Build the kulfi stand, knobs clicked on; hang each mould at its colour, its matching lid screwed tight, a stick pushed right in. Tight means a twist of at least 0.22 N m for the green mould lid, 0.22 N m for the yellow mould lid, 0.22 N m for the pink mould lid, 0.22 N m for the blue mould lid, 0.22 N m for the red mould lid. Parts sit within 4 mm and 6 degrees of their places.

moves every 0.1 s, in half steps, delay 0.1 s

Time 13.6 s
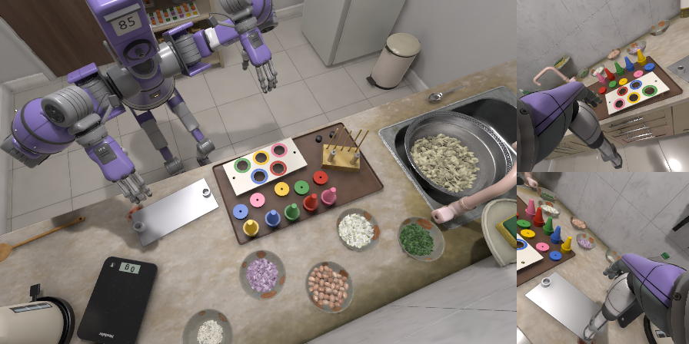C564 R419656324500600500559500419096t515488623i521606624m504606625r487607622e343652346 L496655410500600500441500581096t515512623i521394624m504394625r487393622e503655484

hold
R500496500 L500496500
R499488502e503494499 L499488502e503498490
R499478502e504486500 L499478502e503494486
R499470502e503476502 L500470500e503484486
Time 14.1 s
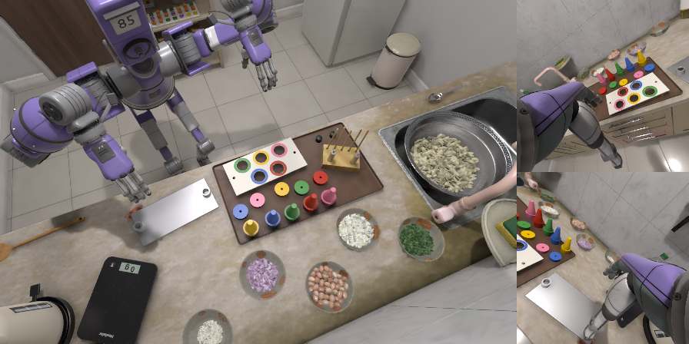C564 R418654324500600500559500419096t515488623i521606624m504606625r487607622e343651346 L496653411500600500441500581096t515512623i521394624m504394625r487393622e503655483

R500462500e503468502 L500462500e502476485
R500452500498500499500e504460505 L499454502e501468487
R500444500e508456507 L499446502500500500500e498462483
R500450500e508458507 L500448500e497464485
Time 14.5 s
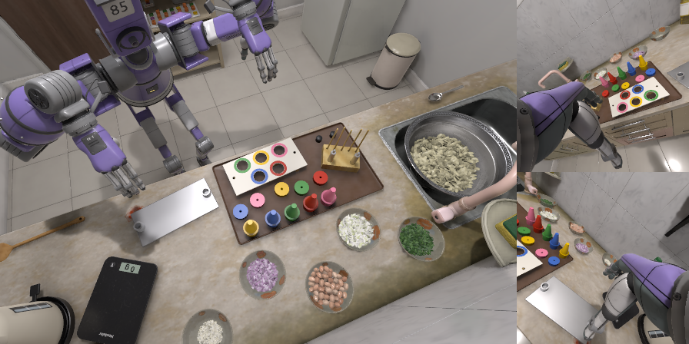C564 R418644324501600499559499419096t515488623i521606624m504606625r487607622e344644347 L496644411500600500441500581096t515512623i521394624m504394625r487393622e503649480

R500456500e504460505 L500456500e497466489
R500462500e500464504 L500464500e499468495
R500458500e501460505 L500458500e499464495
R500458500e501460505 L500456500498500499500e497464494
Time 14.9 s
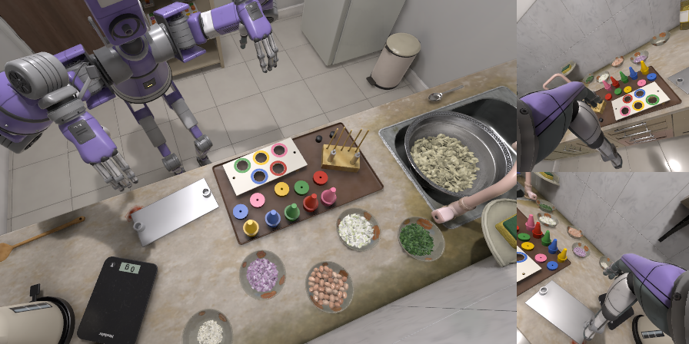C564 R418634324501600499559499419096t515488623i521606624m504606625r487607622e345635348 L496634411500600500441500581096t515512623i521394624m504394625r487393622e503641477

R499458502e501460505 L498458499e497464494
R499462502e500462504 L500462500e498466496
R500460500e500460504 L500460500e498462496
R500454500e500456507 L500456500e497458498
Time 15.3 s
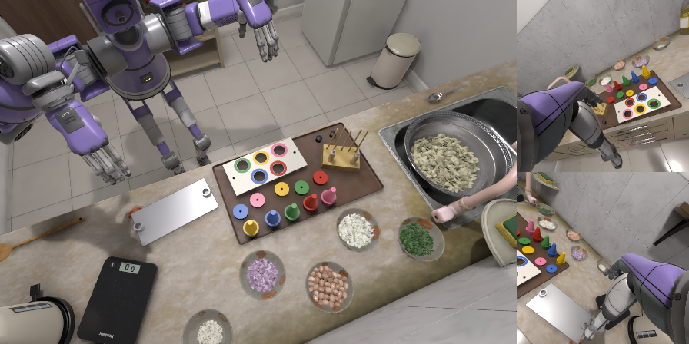C564 R418625325501600499559499419096t515488623i521606624m504606625r487607622e346627349 L496625411500600499441501581096t515512623i521394624m504394625r487393622e502634476

R500454500e500456507 L500456500e496458500
R500454500e500454507 L499454502e496456500
R500456500e498454508 L499456502e495456501
R500458500e496458507 L500460500e495460501
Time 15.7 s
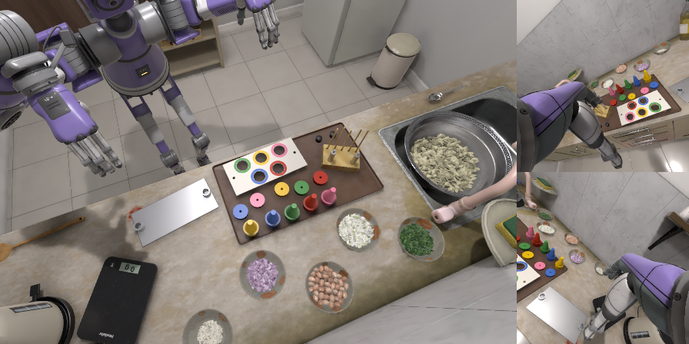C564 R418615325501600499559499419096t515488623i521606624m504606625r487607622e346617351 L496615411500600499441501581096t515512623i521394624m504394625r487393622e501625476

R499456502e498454508 L500456500e493458500
R499456502498500499500e497454510 L500454500e493458500
R500462500e497460510 L500462500e493464500
R500468500e498464508 L500468500e496470500
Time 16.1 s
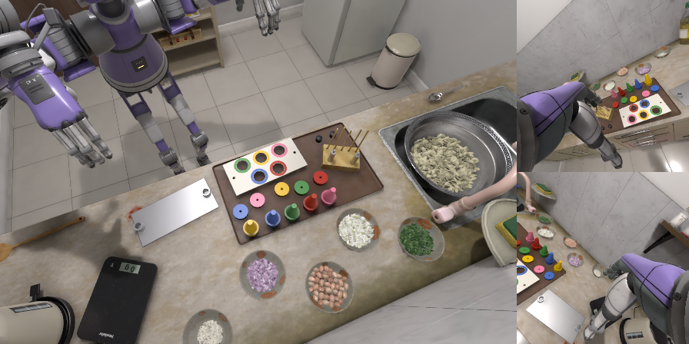C564 R418606325501600499559498419096t515488623i521606624m504606625r487607622e346607353 L496606411500600499441501581096t515512623i521394624m504394625r487393622e500615476

R500464500e497460510 L500464500e493466500
R501464498e496456511 L501464498e492464502
R502476497502500501500e495458513 L501474498e491468508
R502488497e497472510 L502486497e493478508
